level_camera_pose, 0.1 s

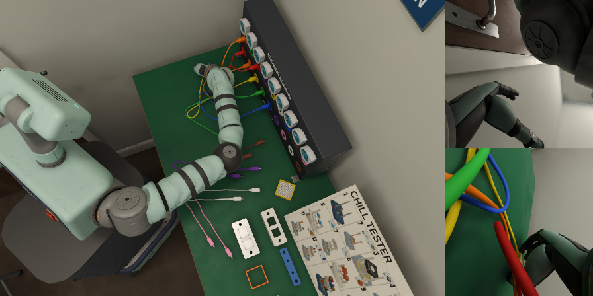R -60 1073 677, 23 77 60, -93 0 37, 9, tips 15 24 90, 14 55 92, 5 36 62. L -520 874 485, 69 -72 5, 62 55 -56, 81, tips 13 10 103, 18 -89 104, 3 -90 105. Base. Camera 1875, 0 95 31, 100 0 0
R485768419523577560407500537009t500500500i500500500m500500500 L370719371569428505562555444081t500500500i500500500m500500500 B500500500

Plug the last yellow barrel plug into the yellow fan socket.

R485768419523577560407500537003t500505500i501495500m500500499 L370718371
